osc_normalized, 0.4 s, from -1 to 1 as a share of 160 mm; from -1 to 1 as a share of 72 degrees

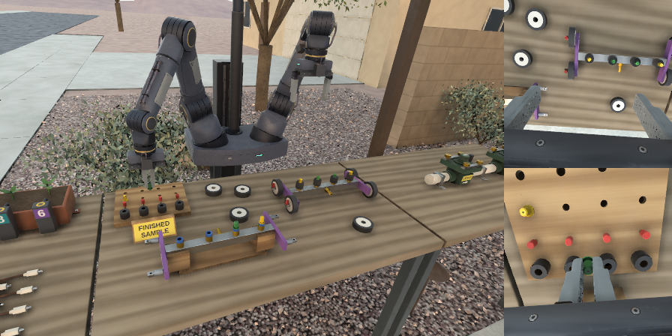R 363 -424 110, 0 0 -100, -1 100 0, 11. L 430 113 408, 0 0 -100, 0 100 0, 110. Base. Camera 1260 -419 641, -82 34 -47, 35 93 6

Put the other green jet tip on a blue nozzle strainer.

[0.504, 0.244, 0.150, 0.000, 0.000, 0.000, 0.87, 0.000, 0.000, 0.000, 0.000, 0.000, 0.000, -1.00, 0.000, 0.000, 0.000]
